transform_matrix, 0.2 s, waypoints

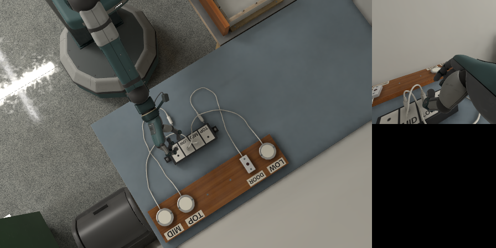R 774 -3 88, 68 47 -56, 67 -71 21, 13, tips 17 27 107, 17 66 108, 6 44 74. Camera 898 -62 1394, -13 9 -99, 55 83 0
matrix: 0.296 0.666 0.684 0.774 0.517 -0.714 0.472 -0.003 0.803 0.214 -0.556 0.088; gripper: 0.013; thumb: 0.017 0.027 0.107; index: 0.017 0.066 0.108; middle: 0.006 0.044 0.074

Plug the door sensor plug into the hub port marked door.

matrix: 0.299 0.675 0.675 0.771 0.543 -0.702 0.461 -0.002 0.784 0.229 -0.577 0.087; gripper: 0.016; thumb: 0.017 0.025 0.107; index: 0.017 0.068 0.108
